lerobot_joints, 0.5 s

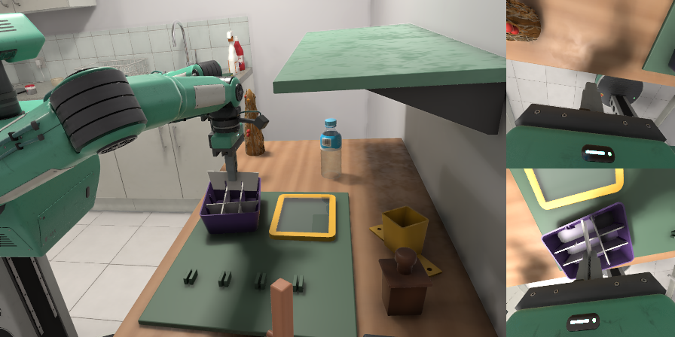R joints 114 4 -105 88 -65 79 -95, 529 100 130, -1 0 -100, -11 -99 0, 2. L joints 100 82 -84 126 -80 101 -139, 421 401 126, 1 -1 -100, -7 -100 1, 0. Torso joints 574. Base. Camera 722 -713 514, -16 90 -41, 99 13 -10
{"right_j1.pos": 114.4, "right_j2.pos": 3.8, "right_j3.pos": -104.5, "right_j4.pos": 88.0, "right_j5.pos": -64.5, "right_j6.pos": 79.0, "right_j7.pos": -95.0, "right_grip.pos": 2, "left_j1.pos": 100.1, "left_j2.pos": 81.6, "left_j3.pos": -84.2, "left_j4.pos": 125.6, "left_j5.pos": -79.7, "left_j6.pos": 101.4, "left_j7.pos": -138.8, "left_grip.pos": 0, "t1.pos": 574.4, "forward.pos": 0.0, "left.pos": 0.0, "turn_left.pos": 0.0}

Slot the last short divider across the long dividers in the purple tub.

{"right_j1.pos": 112.1, "right_j2.pos": -0.2, "right_j3.pos": -102.8, "right_j4.pos": 85.3, "right_j5.pos": -65.9, "right_j6.pos": 79.8, "right_j7.pos": -104.4, "right_grip.pos": 0, "left_j1.pos": 100.1, "left_j2.pos": 81.5, "left_j3.pos": -84.1, "left_j4.pos": 125.7, "left_j5.pos": -79.6, "left_j6.pos": 101.4, "left_j7.pos": -138.7, "left_grip.pos": 0, "t1.pos": 574.5, "forward.pos": 0.0, "left.pos": 0.0, "turn_left.pos": 0.0}
